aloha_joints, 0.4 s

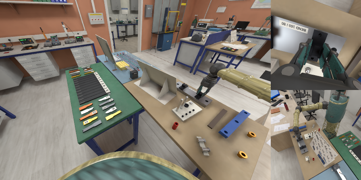R joints 93 47 87 83 92 89 -107, 863 -334 73, 0 0 -100, -61 -79 0, 32. Torso joints 603. Base. Camera 131 26 610, 72 24 -65, 32 -95 0
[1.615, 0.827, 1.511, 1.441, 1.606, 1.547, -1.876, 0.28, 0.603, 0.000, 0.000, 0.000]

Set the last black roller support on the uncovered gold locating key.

[1.611, 0.827, 1.507, 1.443, 1.603, 1.540, -1.874, 0.19, 0.603, 0.000, 0.000, 0.000]
